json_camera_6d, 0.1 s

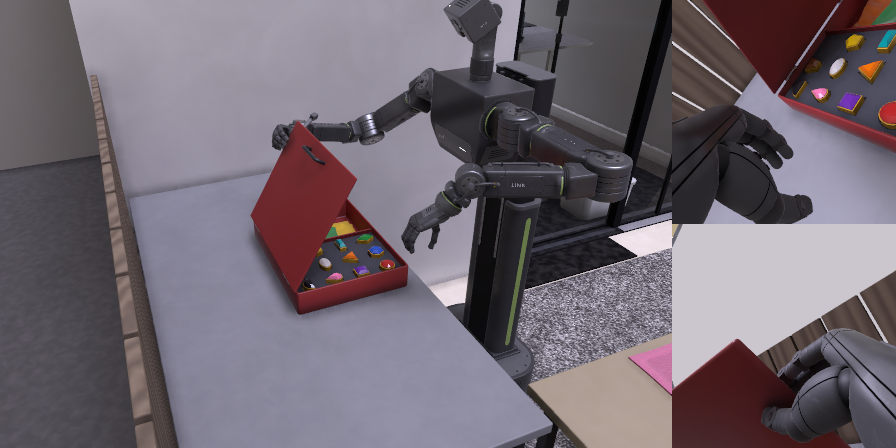R -136 -244 1691, 29 54 -79, -82 -27 -50, 13, tips 13 26 104, 17 52 106, 3 52 106, -11 52 102, -23 54 92. L 206 50 1384, 1 86 50, 100 -1 0, 35, tips 12 -16 105, 18 -63 105, 3 -63 105, -11 -64 102, -23 -65 92. Base. Camera 951, -2 -86 -51
{"right": {"position": [-0.136, -0.244, 1.691], "rotation": [0.484, -0.794, -0.368, -0.824, -0.273, -0.496], "gripper": 0.013, "thumb": [0.013, 0.026, 0.104], "index": [0.017, 0.052, 0.106], "middle": [0.003, 0.052, 0.106], "ring": [-0.011, 0.052, 0.102], "little": [-0.023, 0.054, 0.092]}, "left": {"position": [0.206, 0.050, 1.384], "rotation": [-0.007, -0.503, 0.865, 1.000, -0.013, 0.001], "gripper": 0.035, "thumb": [0.012, -0.016, 0.105], "index": [0.018, -0.063, 0.105], "middle": [0.003, -0.063, 0.105], "ring": [-0.011, -0.064, 0.102], "little": [-0.023, -0.065, 0.092]}, "base": [0.000, 0.000, 0.000]}

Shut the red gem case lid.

{"right": {"position": [-0.136, -0.242, 1.691], "rotation": [0.484, -0.794, -0.367, -0.824, -0.272, -0.497], "gripper": 0.010, "thumb": [0.013, 0.029, 0.104], "index": [0.017, 0.052, 0.106], "middle": [0.003, 0.052, 0.106], "ring": [-0.011, 0.052, 0.102], "little": [-0.024, 0.054, 0.092]}, "left": {"position": [0.206, 0.050, 1.384], "rotation": [-0.007, -0.503, 0.864, 1.000, -0.013, 0.001], "gripper": 0.035, "thumb": [0.013, -0.016, 0.105], "index": [0.018, -0.064, 0.105], "middle": [0.003, -0.063, 0.105], "ring": [-0.011, -0.064, 0.102], "little": [-0.023, -0.066, 0.092]}, "base": [0.000, 0.000, 0.000]}
